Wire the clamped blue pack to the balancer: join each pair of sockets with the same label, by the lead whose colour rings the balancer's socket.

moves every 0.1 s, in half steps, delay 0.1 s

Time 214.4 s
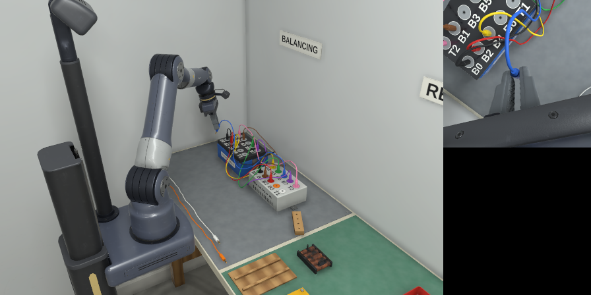C530 R497691625526597497489500401010e458602552

R581518501497492463500
R575538501497492463500
R548556499499496474500
R522568498501498487500
R505562498
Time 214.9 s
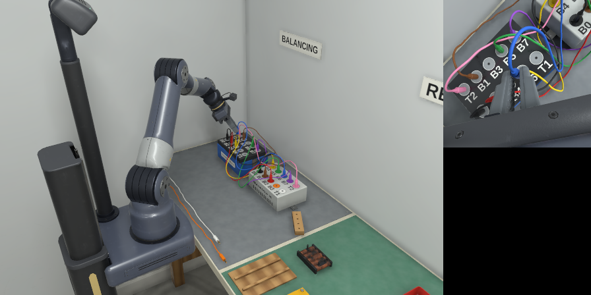C530 R517698626555584497494500400010e461607558

R499546497
R499522497
R500508496500500500500
hold
R499498497
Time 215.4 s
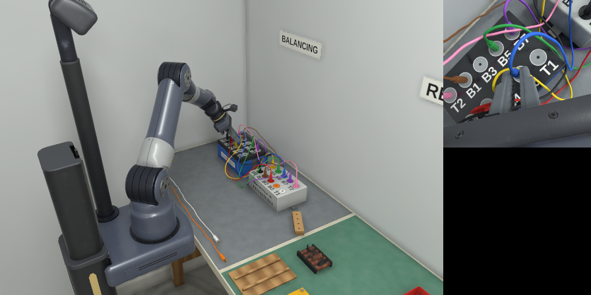C530 R518708626556583497495500400010e463611562

hold
R499500497
R503508499499500497500
R504518500498500495500
R504520500
R501516498
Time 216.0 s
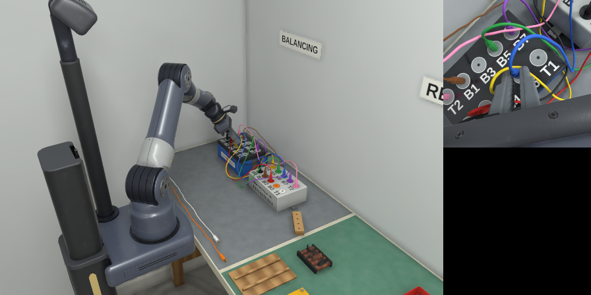C530 R518710626558582496495499400010e463613563

R501512496
R501510496
hold
hold
R499500497
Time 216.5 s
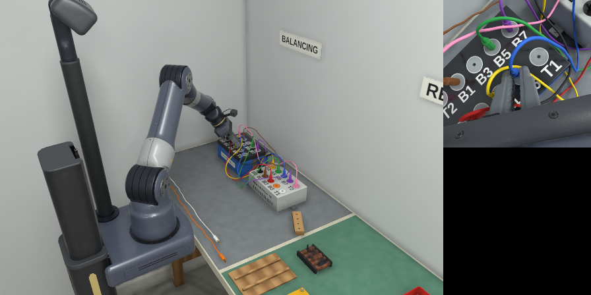C530 R518714626558581496495499400010e463614564

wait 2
R499506497
R501512498
R501520498501500503500
R501524498500500504500
R501526498
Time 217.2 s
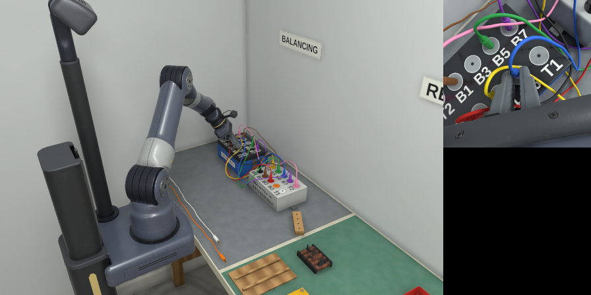C530 R518716626558581496495499400010e463615565

R501528498
R501522498500500504500
hold
hold
R501508498499500502500
R499498497500500500500
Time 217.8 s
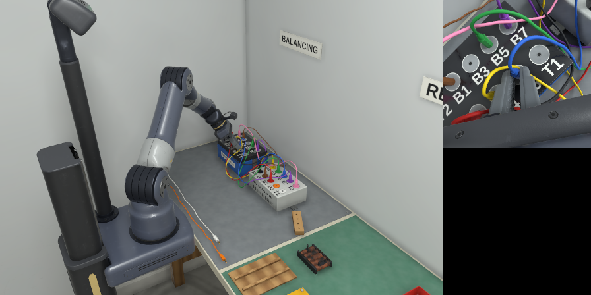C530 R518717626558581496495499400010e464616566

R499494497
hold
hold
R499494497500500500510
hold
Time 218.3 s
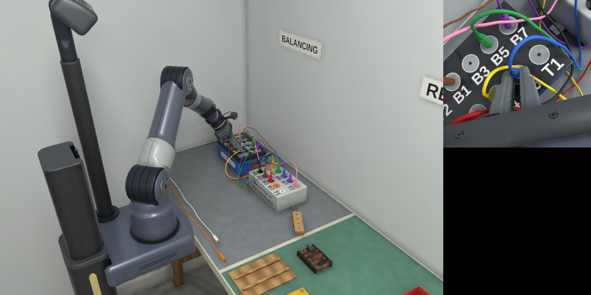C530 R518717626558581496495499400010e464616566

hold
hold
R494476500
R483434500
R475406497501502503500
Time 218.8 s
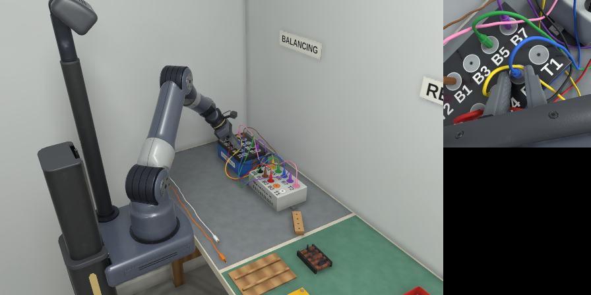C530 R518715626558581496495499400020e463615565

R477400493502504507500
R469422486501510515500
R451446477501516524500
R436472471504520529500
R432488472506520530500
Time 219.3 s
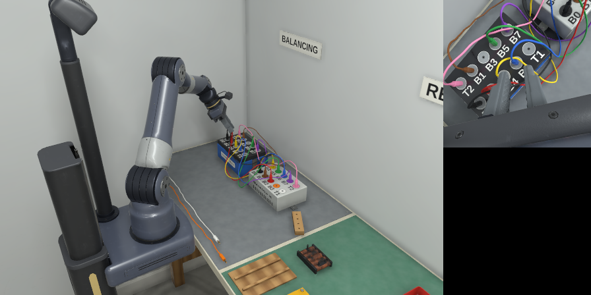C530 R511694624551586494490499401020e459604555

R432498472506520530500
R434504472507522531500
R435508473507522531503
R438512476509520531500
R442516478512520530500
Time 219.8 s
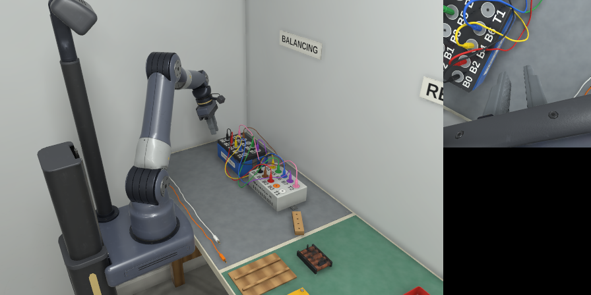C530 R493693617524597492471500404020e457598548

R444518478513522528500
R446522479513520528500
R447526482515520529500
R449528482515520527500
R450530485515520527500
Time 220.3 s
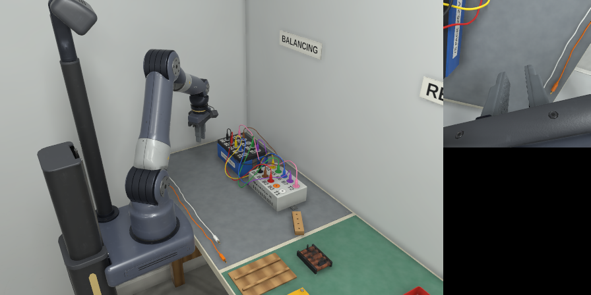C530 R476699612494600503452500412023e456595542

R454532487518520526500
R456532485520522527500
R458532486519520524500
R456534487519520522500
R456534487521520523500
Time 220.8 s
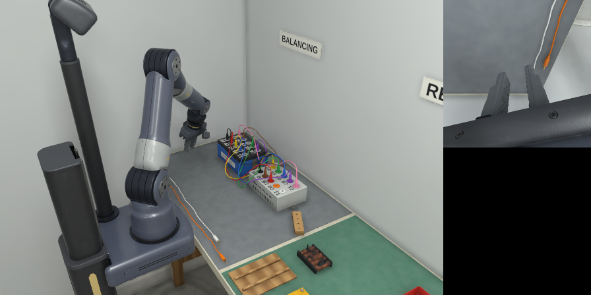C530 R463708608473594522436500423023e457593540

R458534486523520524500
R458534486524522522500
R458534486523520519500
R456534485523520518500
R456534487523520518500
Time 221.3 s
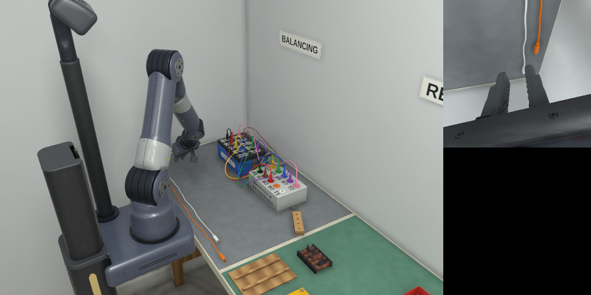C530 R451718605462580546423500437023e459596543

R457534488523518518500
R462532488522518515500
R468528490522516510500
R472526489519514507500
R478522491515510506500
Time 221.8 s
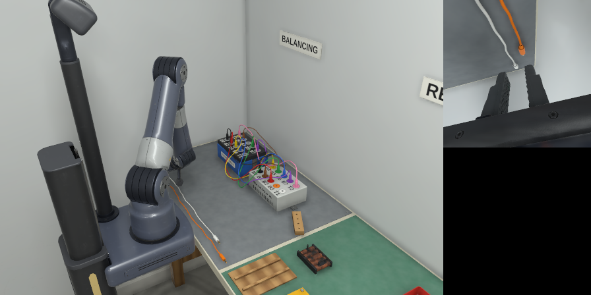C530 R440727602461563567413499450023e461606557

hold
R499500497
hold
hold
hold
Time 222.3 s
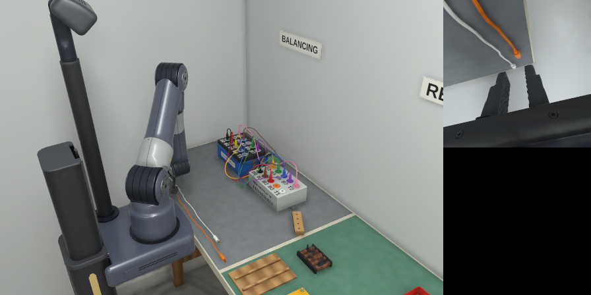C530 R437730601463557573411500454023e460612563

R484512530500500500497
R468526561500498500495
R461534569
R470532557500498500500
R482530536
